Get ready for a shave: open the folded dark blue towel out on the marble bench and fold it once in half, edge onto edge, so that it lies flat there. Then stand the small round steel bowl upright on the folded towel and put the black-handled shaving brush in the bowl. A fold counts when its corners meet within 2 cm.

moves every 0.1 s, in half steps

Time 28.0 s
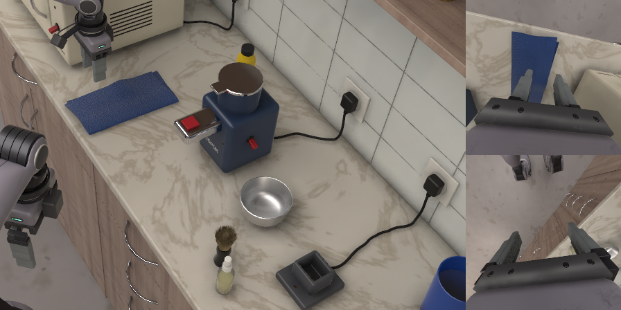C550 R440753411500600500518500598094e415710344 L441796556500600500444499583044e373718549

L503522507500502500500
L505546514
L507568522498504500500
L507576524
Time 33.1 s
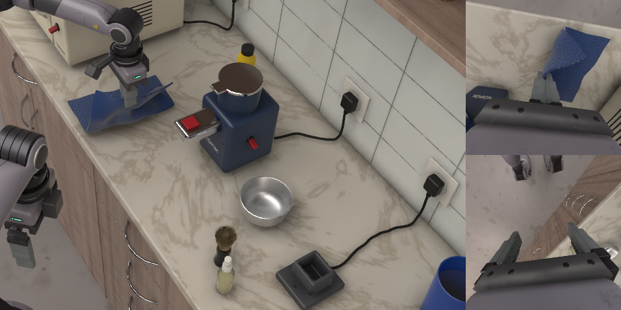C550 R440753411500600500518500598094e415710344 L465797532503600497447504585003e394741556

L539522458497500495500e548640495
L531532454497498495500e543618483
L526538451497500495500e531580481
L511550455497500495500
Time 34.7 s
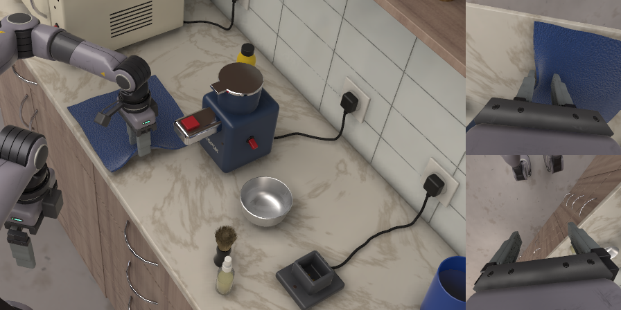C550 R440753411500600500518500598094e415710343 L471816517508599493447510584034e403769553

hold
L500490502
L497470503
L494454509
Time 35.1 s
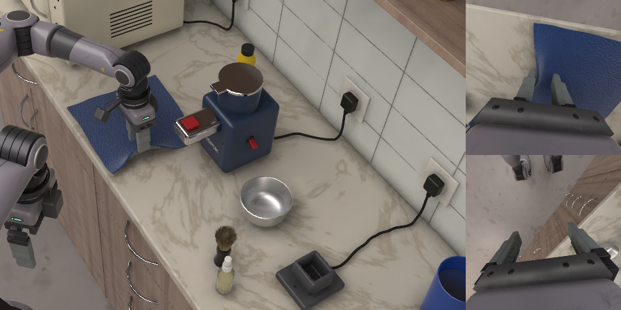C550 R440753411500600500518500598094e415709343 L470812517508599493447510584034e402768553

L485450521
L476452531501500502500e469386517
L468456540503500503504e466344506
L459460552503498505500e450350494
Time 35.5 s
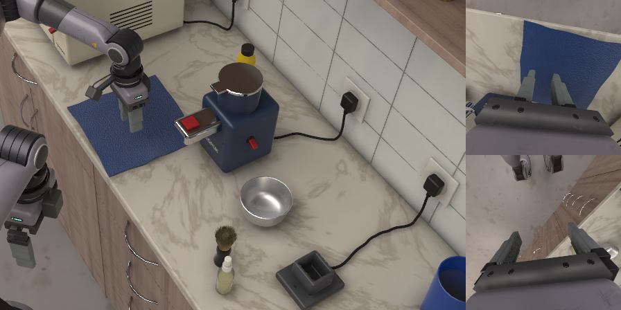C550 R440753411500600500518500598094e415710344 L465802524506600495447507584034e397745556

L451462568503496505506
L446464573503498505500
L444462573503498505507
L445462569505498505500
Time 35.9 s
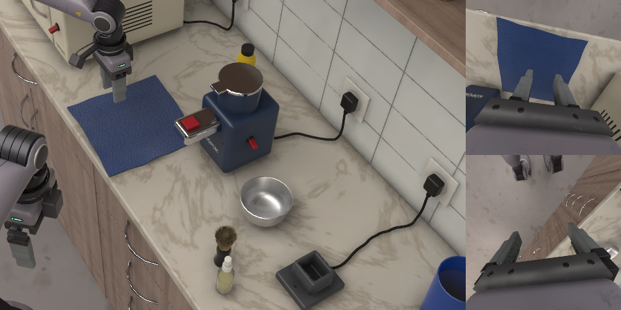C550 R439753411500600500518500598094e415710344 L453794540503600497445504583043e383725552

L450466564504498507500
L461474552503498505500
L473484535503498503500
L486492515
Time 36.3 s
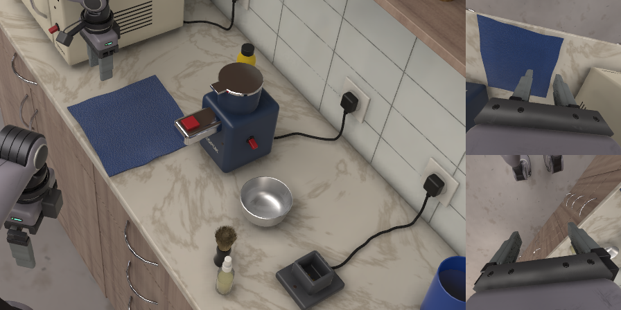C550 R439753411500600500518500598094e415710344 L445789550501600500444501583043e375719550

hold
L500500500500500502500
hold
hold
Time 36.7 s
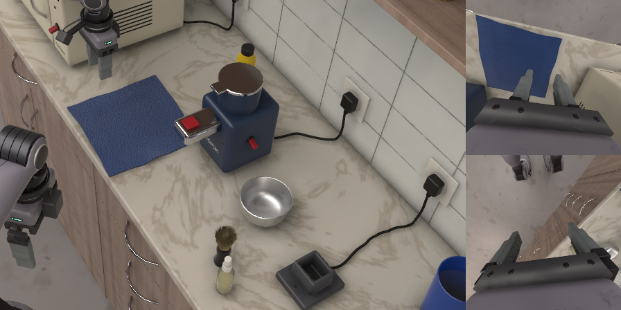C550 R440753411500600500518500598094e415710344 L445789550500600500444500583043e375719550

L514512483502500499500
L527526463504502499500
L540540446506502499500
L548548435509502498500
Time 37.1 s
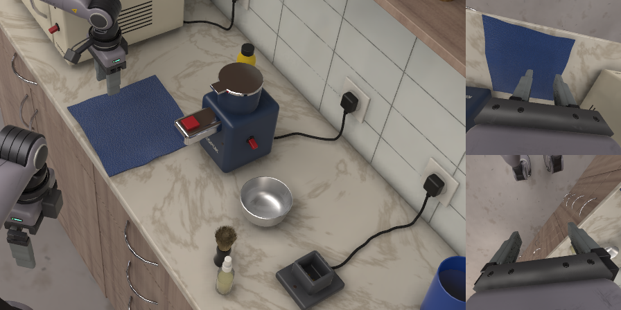C550 R440753411500600500518500598094e415710344 L452795541500600503444497583043e381722551

L550550428509502498500
L550548430509502498500
L537536447
L524524467502500499500e533568510
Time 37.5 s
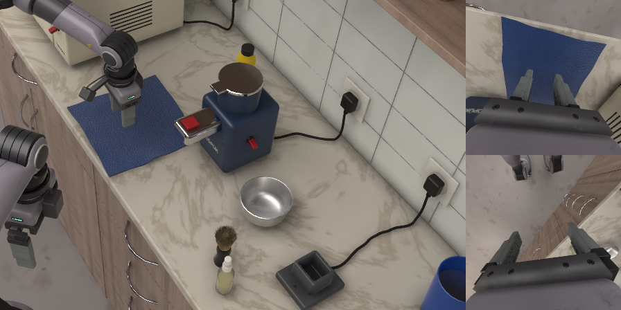C550 R440753411500600500518500598094e415710344 L460804529501600508446494584043e395736554

L518516477502500499500
L517516481502500499500
L517516479502500499500
L518514476504500499500
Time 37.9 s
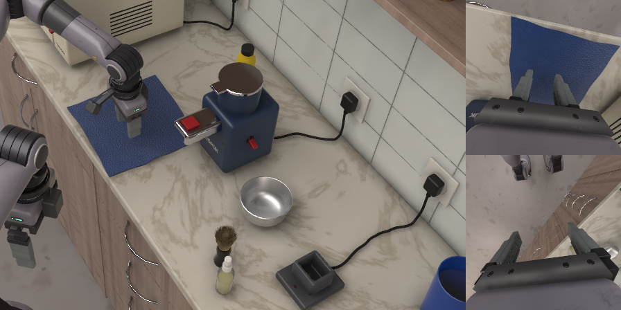C550 R440753411500600500518500598094e415710343 L464808523502599511445492583043e401741554

L527522465
L537536455502502499500
L542542454
L539542458
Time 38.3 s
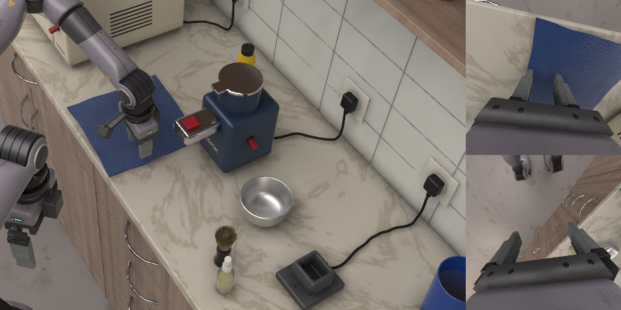C550 R440753411500600500518500598094e415710344 L472815514502599513446490584043e415730545

L525540473
L511536488
L505522497
L500510500500500498503
